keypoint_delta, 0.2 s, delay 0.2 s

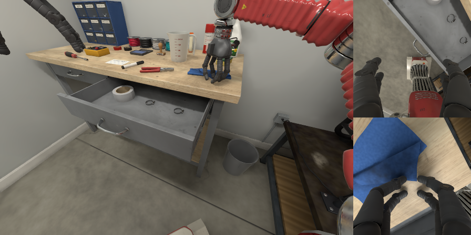R 161 215 510, 0 100 1, 46 1 -89, 21, tips 18 -18 147, 18 19 147, -18 18 147, -18 -18 147. L -306 58 306, 0 100 0, 93 0 36, 126, tips 18 74 147, 18 -74 147, -18 -74 147, -18 74 147. Camera 1130, 0 66 75, 100 0 0

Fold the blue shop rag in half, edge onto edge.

R501505501509500481489499518t500527488i500463481m500464481r500536481 L500500501
